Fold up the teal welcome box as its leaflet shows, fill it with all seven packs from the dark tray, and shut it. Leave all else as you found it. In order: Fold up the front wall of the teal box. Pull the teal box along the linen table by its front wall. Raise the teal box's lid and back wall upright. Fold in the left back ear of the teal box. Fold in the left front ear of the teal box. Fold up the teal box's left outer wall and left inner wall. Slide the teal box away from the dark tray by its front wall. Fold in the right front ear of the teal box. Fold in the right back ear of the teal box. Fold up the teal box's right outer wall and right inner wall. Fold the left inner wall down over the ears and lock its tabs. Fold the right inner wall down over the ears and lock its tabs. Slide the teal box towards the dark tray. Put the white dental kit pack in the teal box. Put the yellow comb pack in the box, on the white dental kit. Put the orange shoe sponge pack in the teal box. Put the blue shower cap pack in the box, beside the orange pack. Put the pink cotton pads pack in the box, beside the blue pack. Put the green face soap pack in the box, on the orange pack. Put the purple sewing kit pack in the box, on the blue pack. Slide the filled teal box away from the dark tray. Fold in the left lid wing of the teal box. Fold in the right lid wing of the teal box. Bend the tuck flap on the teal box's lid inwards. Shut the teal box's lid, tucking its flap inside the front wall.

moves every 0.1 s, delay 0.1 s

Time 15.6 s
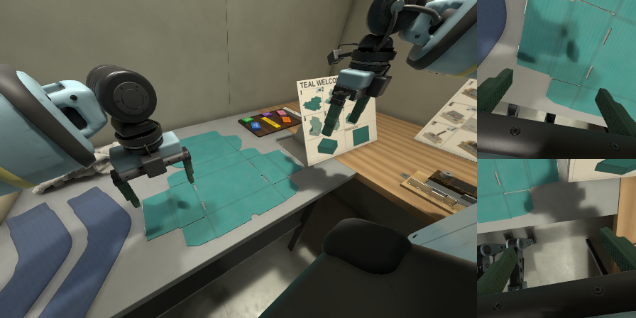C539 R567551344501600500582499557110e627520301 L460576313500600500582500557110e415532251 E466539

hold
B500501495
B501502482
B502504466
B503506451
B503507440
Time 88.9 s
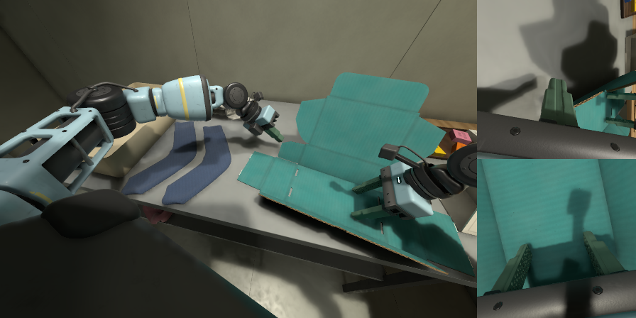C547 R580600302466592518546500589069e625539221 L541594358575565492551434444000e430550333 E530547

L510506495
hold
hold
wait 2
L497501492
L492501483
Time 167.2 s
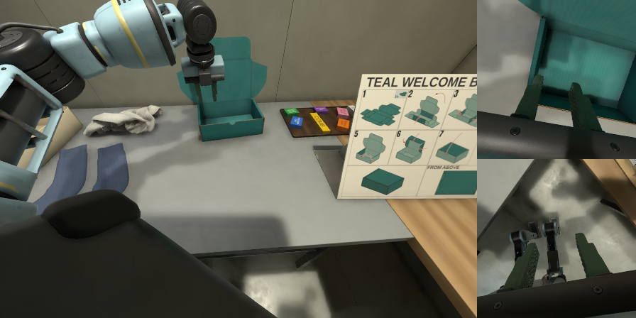C547 R573541247500600500587500451050e625512197 L472568380494597525597500524035e411528326 E530547

L463500490500496501500 B514492481
L462500489500496500500 B514492481
L462499487500496500500 B514492480
L461500487499496500500 B515492480
L461500487499496500500 B515492480
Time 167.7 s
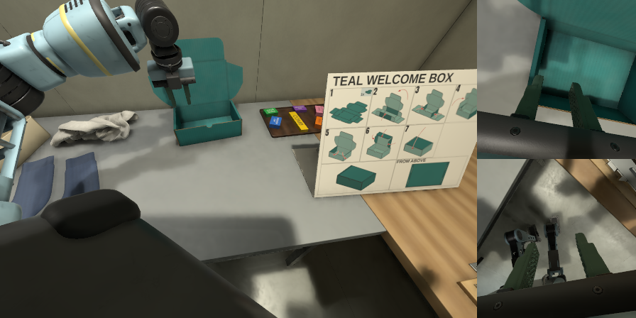C547 R573541247500600500587500451050e625512198 L454568374492596525595500530035e395531319 E530547

L461500486500496500500 B515492480
L461500484500496500500 B515491479
L461500484500496500500 B515491479
L461500484500496501500 B515492479
L460500483499496501500 B516492479
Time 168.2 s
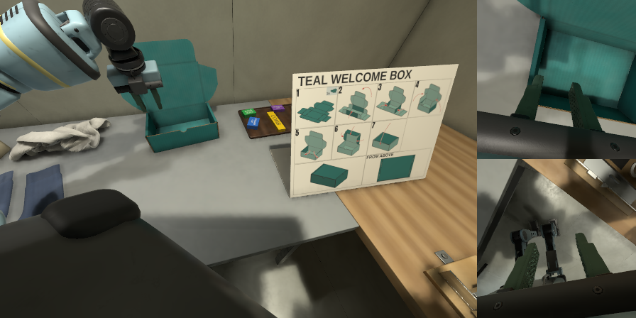C547 R573541247500600500587501450050e625512197 L430568365490596525593500538035e378538306 E530547

L461500482499496500500 B516492479
L463500482500496500500 B515491479
L463500481500495500500 B515491480
L463499480500495500500e483514473 B515492480
L464500481500496500500e485515473 B515492480
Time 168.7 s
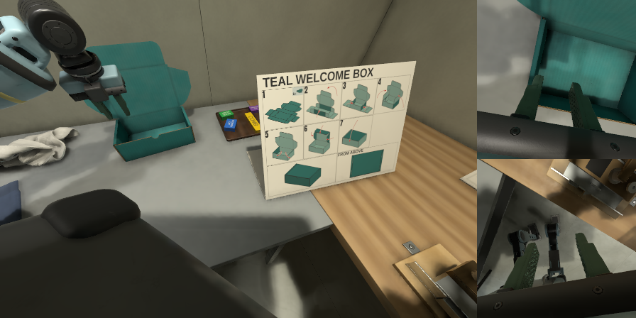C547 R573541247500600500587501450050e625512197 L409568355489596524589499545035e367544291 E530547

L464501481499496500500e487514473 B515492480
L465500479499496500500e489515474 B515492480
L466500479500496501500e491517475 B514492480
L467500480500496501500e493516477 B514492481
L468500479500496500500 B514493482
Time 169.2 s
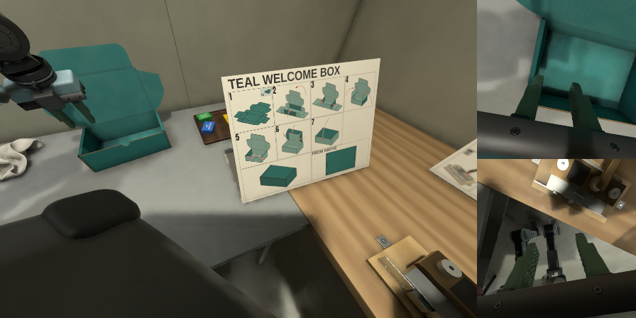C547 R573541247500600500587500451050e625512197 L391568344487596523586500551035e361553277 E530547

L470501479499497500500 B514493482
L470501480499497500500e493504472 B513493482
L472500481500496500500e494502473 B512493483
L473499480500496500500e495502473 B512493483
L474500480500497500500 B512493484
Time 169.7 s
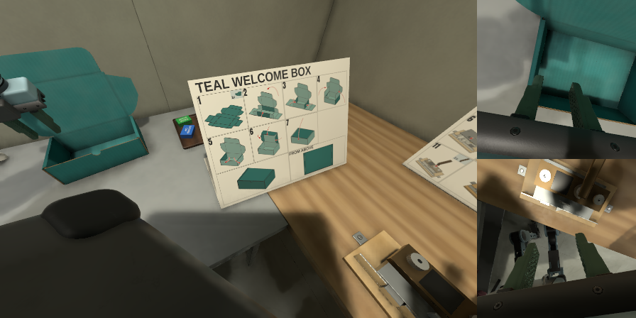C547 R573541247500600500587500450050e625512197 L375568333486597521582500557035e358556262 E530547

L475500481500497500500 B512494485
L476500482500497500500 B511494485
L477500483500497500500 B510494486
L479500483500497500500 B510495487
L481500483500497500500 B509495488
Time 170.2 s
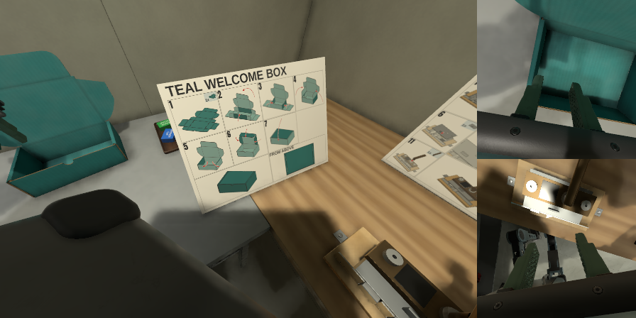C547 R573541247500600500587500451050e625512197 L364568324485597521579499561035e356558252 E530547

L482501485 B509495488
L483500486499498501500 B508496489
L485500487 B507496490
L486500487500498500500 B507496490
L487500488 B507497491
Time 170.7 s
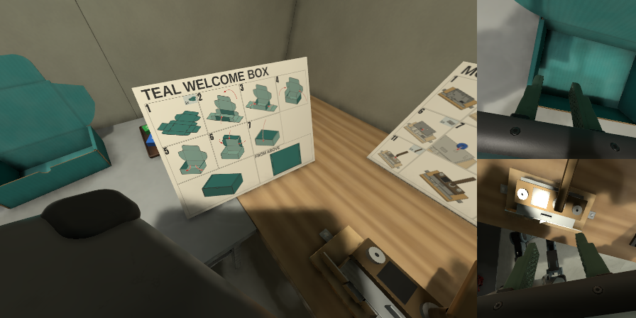C547 R573541247500600500587500450050e625512197 L354568315483597520577500564035e358559243 E530547

L489500490500498500500 B506497493
L490501492 B505497494
L492500492500499500500 B504498494
L494499493500499500500 B503499495
L494500495500499500500 B502499496
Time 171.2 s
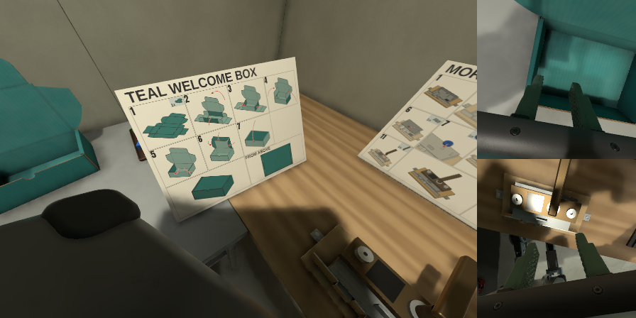C547 R573541247500600500587500451050e625512197 L349568311483597520575500566035e358560239 E530547

L495501497 B502499497
L497500497
B501499499
hold
hold
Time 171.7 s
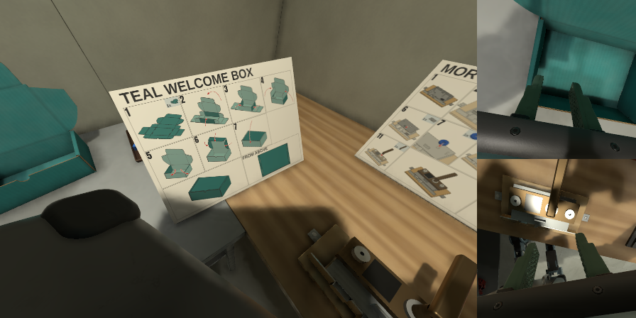C547 R573541247500600500587500450050e625512197 L347568310483597519575500566035e358560237 E530547

hold
E501500
E512496
E537487
E571474
E603463
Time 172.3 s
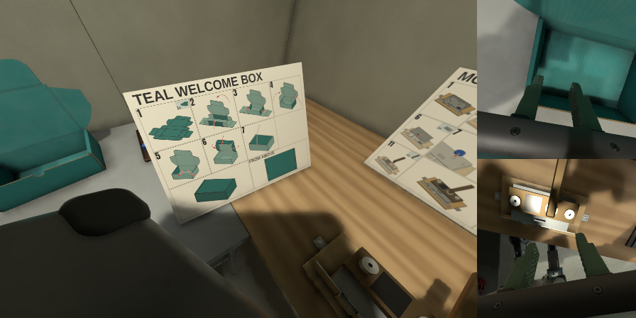C544 R574542237500600500580500440050e620513181 L359569329485597521583500556035e360561255 E537544

E623455
E627454
E615458
E586469
E551482
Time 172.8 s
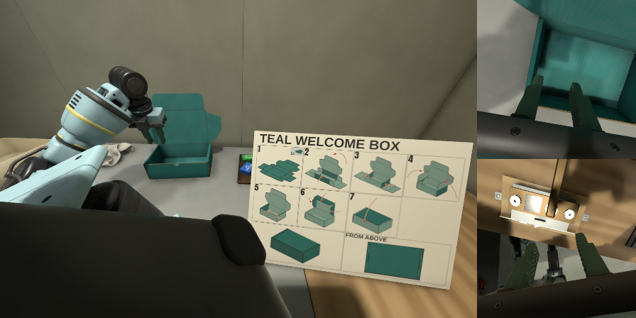C531 R564546193500600500530500404050e568517121 L442573393501597526600500497035e400565332 E573531

hold
hold
hold
hold
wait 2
L511501499499500500500e501493503
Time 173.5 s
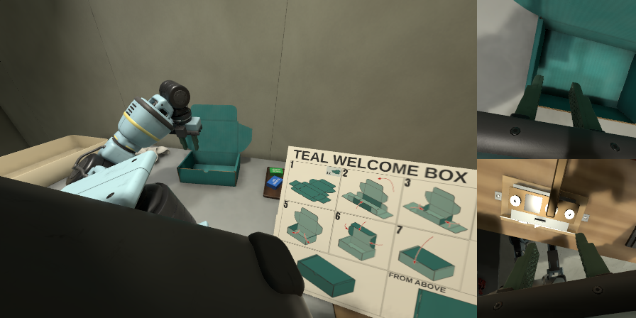C530 R560547188500600500522500402050e558518116 L456574397503597526599500489035e409565340 E577530

L523502497498500500500e501483506
Re501502501 L537503496497501501500e505472511
L547504495497501500505e510465516
L551505495e512464516
L552507495500501498500e517466517
